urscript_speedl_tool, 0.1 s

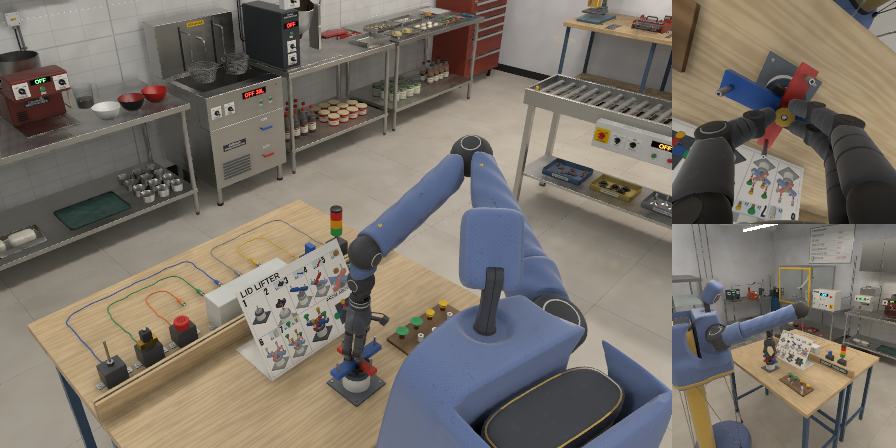R 54 1238 1256, -3 100 -1, -35 -2 -94, 16, tips 0 -22 175, 15 15 177, -15 18 177. Base. Camera 1372, 0 53 85, 100 1 0

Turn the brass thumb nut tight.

speedl(in_tool([0.003, 0.002, 0.002, 0.03, -0.06, 1.74]), a=5)
rq_move(253)
set_thumb([0.000, 0.000, 0.000])
set_index([0.000, 0.000, 0.000])
set_middle([0.000, 0.000, 0.000])
set_base([0.000, 0.000, 0.00])
